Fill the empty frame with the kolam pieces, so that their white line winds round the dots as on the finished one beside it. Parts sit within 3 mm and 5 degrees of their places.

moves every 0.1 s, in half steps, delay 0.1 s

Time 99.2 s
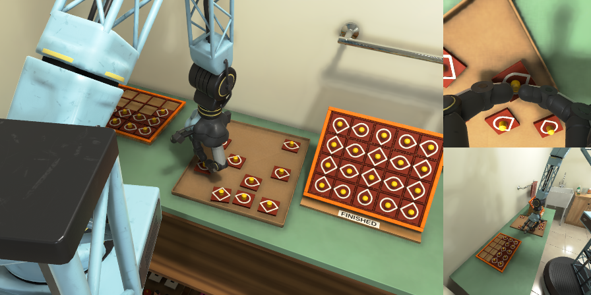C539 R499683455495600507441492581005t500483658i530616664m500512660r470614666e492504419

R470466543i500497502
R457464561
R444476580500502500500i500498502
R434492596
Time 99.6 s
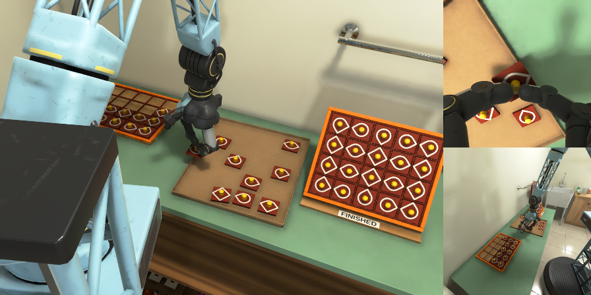C539 R491676465496600506442493581005t500483658i530612667m500512660r470610667e481500420

R429502602500502500500
R429500602
R428500601502504499500
R429500602e431530542
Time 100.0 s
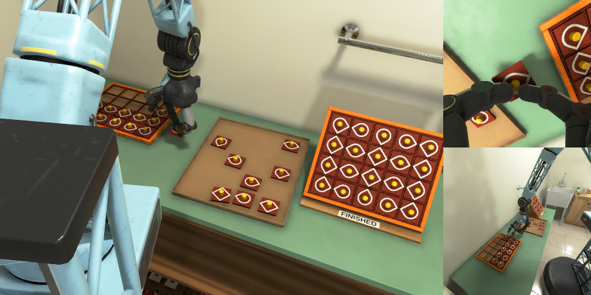C539 R476676487496600506444493582005t500483658i530611668m500512660r470610667e467504429

R428500601501502502500e434534539
R429500600501502502500e440538537
R433506594
R439514586502502499500
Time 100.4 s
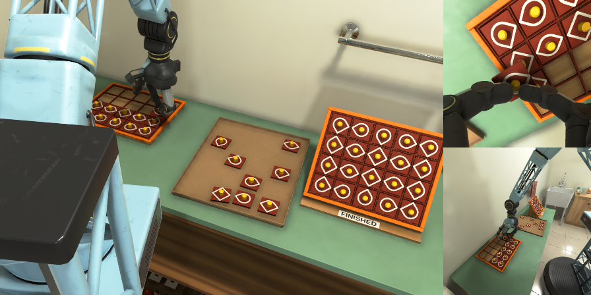C539 R461676508496600506446493584005t500483658i530611668m500512660r470610667e452512438

R453522569
R465526549
R479524531
R488518517
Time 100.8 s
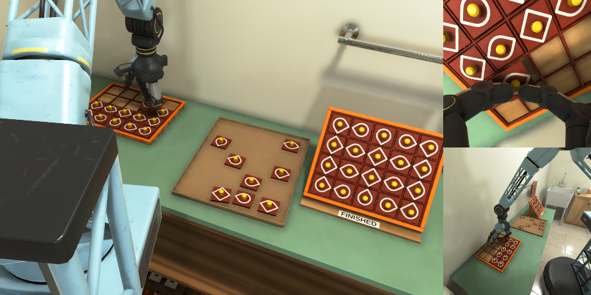C539 R451681522496600506446493584005t500483658i530611668m500512660r470610667e443522445

hold
R501502502
hold
hold
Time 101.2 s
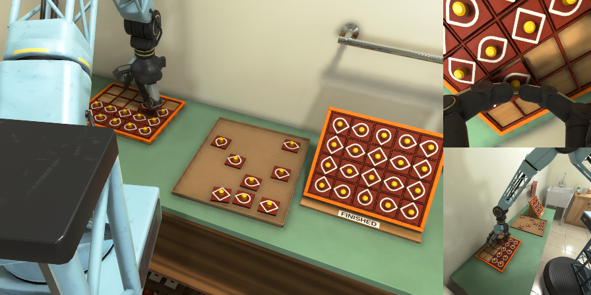C539 R450683523496600506446493584005t500483658i530611668m500512660r470610667e443524447

R502504499501502502500
R502508499
R502512499
R500512500
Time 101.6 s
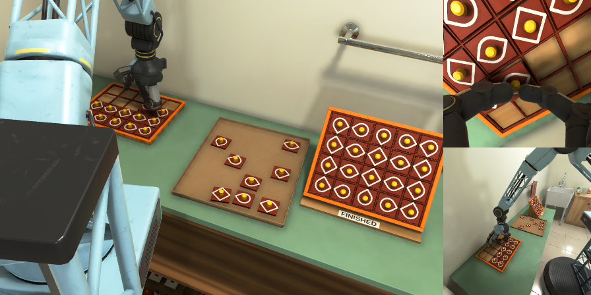C539 R450684523496600507447492585005t500483658i530611668m500512660r470610667e443525447

R500510500
R500508500
R500506500
hold
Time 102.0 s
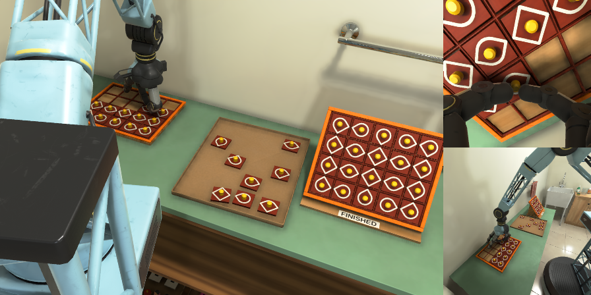C539 R450686523496600507447492584005t500483658i530611668m500512660r470610667e444526448

hold
R500500500t500501500m500498499
Rt500500501m500499500
R500498500t500499500m500501500
R500494500
R500484500t500498500m500502500
R500474497t500495500i500507495m500506500r500507496
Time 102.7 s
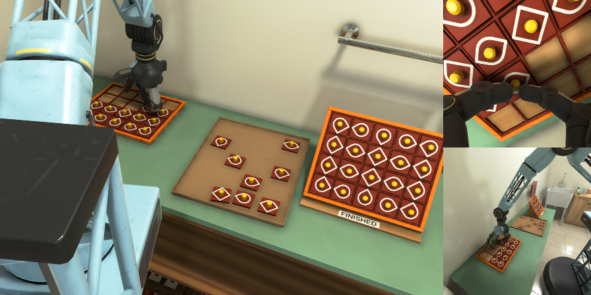C539 R450686523496600507447492584007t500482658i530611668m500512660r470610667e444526448

R507474489t500493500i500510492m500509500r500509494
R515480477500498500500t500495500i500511491r500510493
R527484457500496500500i500508493r500508494
R539482440500496500500
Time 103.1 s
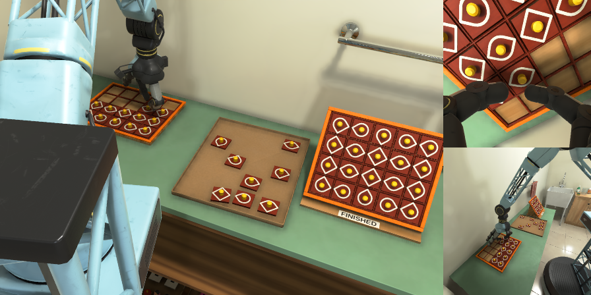C539 R452681520496600507446492584020t500477658i530620661m500521660r470620661e445522445

R552486418500494500500i500503498r500503497
R561494404498494501500
R567500396498492501500i500501499r500502498
R567500396497492500500r500503497
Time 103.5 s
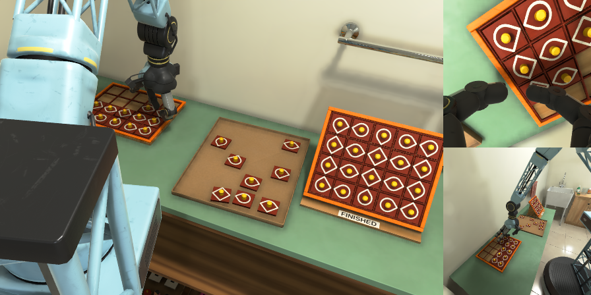C539 R464679502495600507443491581022t500476658i530625657m500522660r470621660e454512438

R567500396499492498500
R565500397500494500500r500505496
R567500396498494501500
R567500396497492500500r500504496e559478459
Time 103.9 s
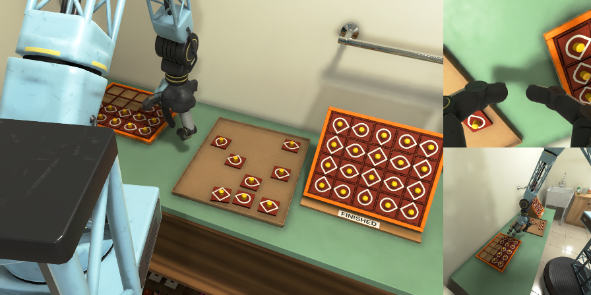C539 R478679479495600507438491578022t500476658i530625657m500522660r470623659e469505429

R565500397497492500500r500501499e558480457
R565500397499492498500
R568500397500492500500
R565502397498492501500
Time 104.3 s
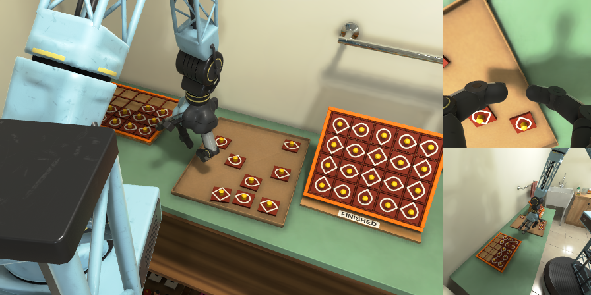C539 R493678457495600507433492574022t500476658i530625657m500522660r470625656e484500419

R561504404497494500500
R555508413499494498500
R542512429
R532514448498498501500
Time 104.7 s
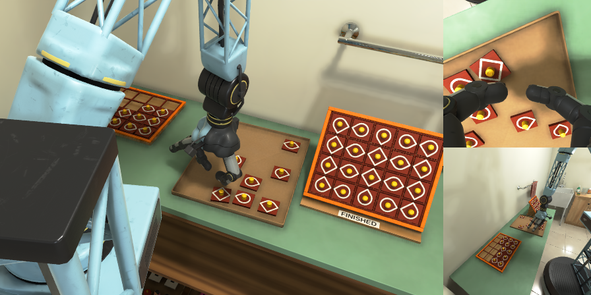C539 R506680437495600506429492570022t500476658i530625657m500522660r470625657e499498407

R521512469498498501500
R512510483
R504506492
R500502497499500498500
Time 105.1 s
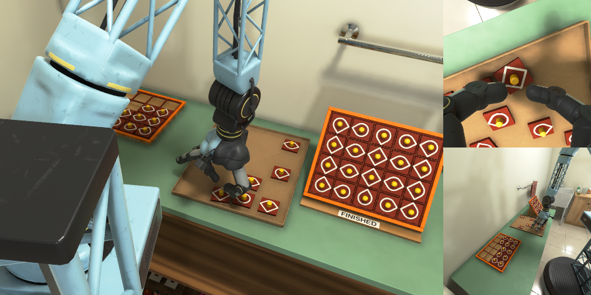C539 R510682431494600506428491569022t500476658i530625657m500522660r470625657e507500403

hold
hold
R501512502t500502500m500498500
R501524502t500505500m500495500
